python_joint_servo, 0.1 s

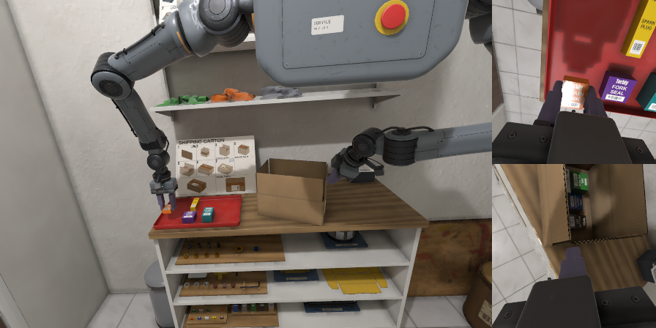R joints 2 42 -80 126 34 -53 -39, 250 -34 192, 50 37 -78, 86 -9 50, 0. L joints -11 76 -39 78 -39 -5 90, 219 611 70, 0 1 -100, 17 -98 -1, 35. Torso joints 699. Base. Camera -547 89 545, 92 21 -34, 20 -98 -7
right.servo_j([0.027, 0.724, -1.402, 2.207, 0.590, -0.930, -0.686])
right.gripper.move(0.000)
left.servo_j([-0.191, 1.328, -0.674, 1.369, -0.677, -0.088, 1.567])
left.gripper.move(0.035)
torso.move(0.699)
base.move(0.000, 0.000, 0.000)

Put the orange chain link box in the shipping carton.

right.servo_j([0.027, 0.723, -1.402, 2.207, 0.592, -0.931, -0.687])
left.servo_j([-0.191, 1.326, -0.674, 1.368, -0.676, -0.087, 1.567])
left.gripper.move(0.000)
